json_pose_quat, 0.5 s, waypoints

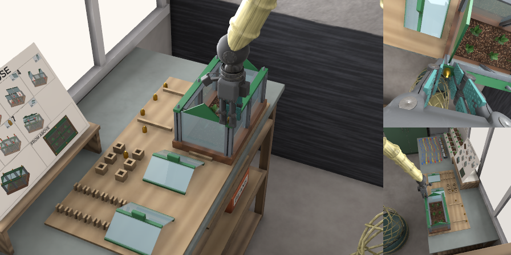R 563 -317 189, -1 0 -100, -45 -89 0, 24. Camera 701 896 1188, -2 -76 -65, -100 3 -1
{"arm": {"position": [0.563, -0.317, 0.189], "rotation": [0.001, 0.972, -0.233, -0.003], "gripper": 0.024}}

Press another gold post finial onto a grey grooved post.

{"arm": {"position": [0.584, -0.330, 0.251]}}
